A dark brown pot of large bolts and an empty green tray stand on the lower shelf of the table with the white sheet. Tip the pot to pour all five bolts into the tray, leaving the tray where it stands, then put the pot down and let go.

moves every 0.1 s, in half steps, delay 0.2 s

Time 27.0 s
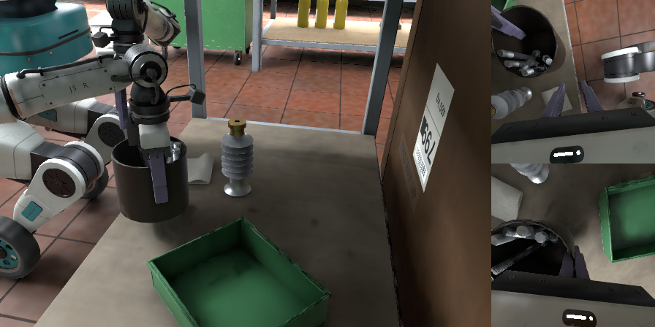C532 R458622406500600499527499404002e390559377 L435608455498598483403502523040e440569537

R501490503
R501490503510500501500
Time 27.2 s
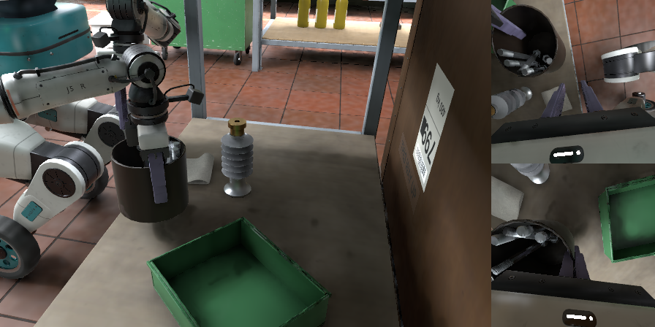C532 R458622406500600499527499404002e389559377 L435608455498598483403502523040e440569537

R501482503
R502468501
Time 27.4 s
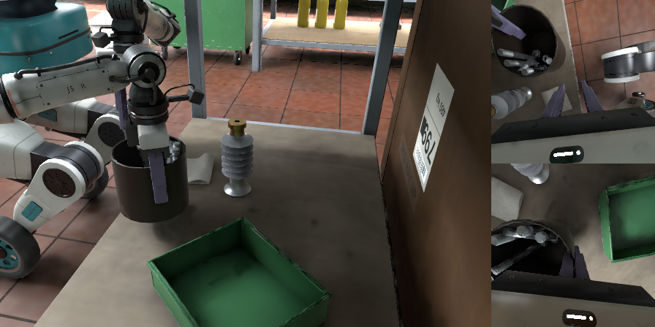C532 R458622406500600499527499404002e389559377 L435608455498598483403502523040e440569537

R508446494503500499500
R515426484497498495500
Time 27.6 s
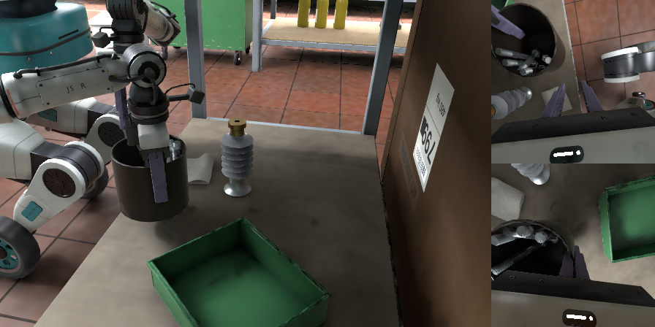C532 R458621406500600500527500404002e389559377 L435608455498598483403502523040e440569537

R528420469492494491500
R541422454485492487500
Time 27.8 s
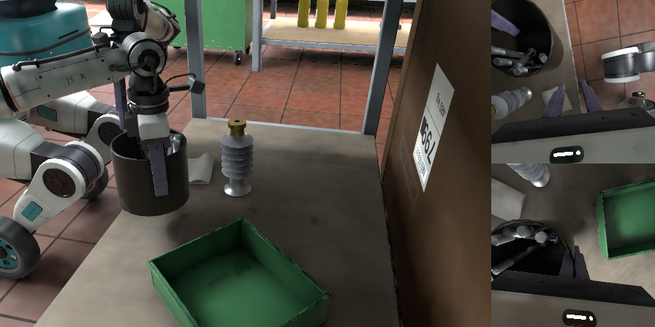C532 R459615405501600497528497404002e390557376 L435608455498598483403502523040e440569537

R551430443478492483500
R552440441477490480500
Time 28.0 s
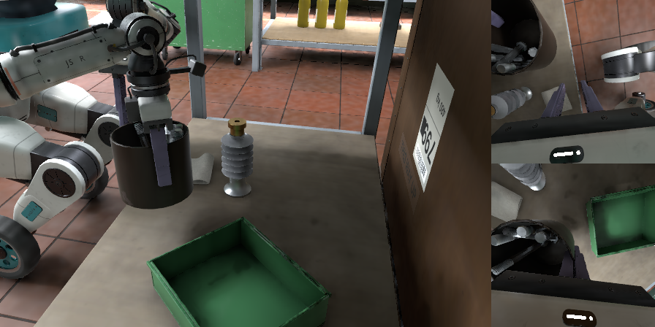C532 R463608400505599491530490405002e392554375 L435608455498598483403502523040e440569537

R555448438478492483500
R558452434478492483500
